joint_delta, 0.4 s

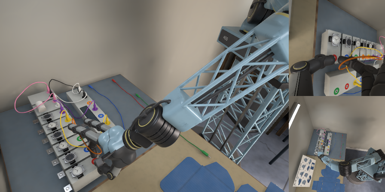R joints -60 70 -36 91 -25 9 128, 804 336 99, 60 -24 -76, 41 -73 55, 5, tips 0 -16 158, 30 125 157, 0 12 160, -30 125 157. Torso joints 694. Base. Camera 756 662 612, -22 -76 -61, -97 21 9

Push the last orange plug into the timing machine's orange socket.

R500500500500500500500495t500507500i500500500m500495500r500500500 B500500500
